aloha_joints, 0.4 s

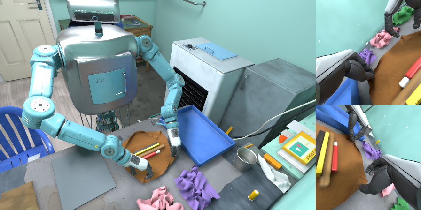R joints 86 21 -112 76 68 -20 24, 578 -29 43, 8 9 -99, 66 74 12, 43, tips 15 18 124, 21 75 126, 4 76 125. L joints 40 36 -52 100 14 -54 45, 564 162 45, 23 -5 -97, -95 20 -24, 0, tips 13 -40 125, 21 -47 125, 3 -47 126. Torso joints 317. Base. Camera 945 -253 814, -62 46 -64, 53 84 9
[0.698, 0.627, -0.913, 1.746, 0.242, -0.936, 0.792, 0.00, 0.013, -0.040, 0.125, 0.021, -0.047, 0.125, 0.003, -0.047, 0.126, 1.508, 0.371, -1.955, 1.321, 1.183, -0.355, 0.421, 0.44, 0.015, 0.018, 0.124, 0.021, 0.075, 0.126, 0.004, 0.076, 0.125, 0.317, 0.000, 0.000, 0.000]

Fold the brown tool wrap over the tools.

[0.698, 0.628, -0.912, 1.746, 0.243, -0.935, 0.792, 0.00, 0.018, -0.065, 0.114, 0.019, -0.032, 0.117, 0.005, -0.039, 0.121, 1.427, 0.318, -1.788, 1.088, 1.873, -0.527, -0.576, 0.44, 0.015, 0.018, 0.124, 0.021, 0.075, 0.126, 0.004, 0.076, 0.126, 0.317, 0.000, 0.000, 0.000]
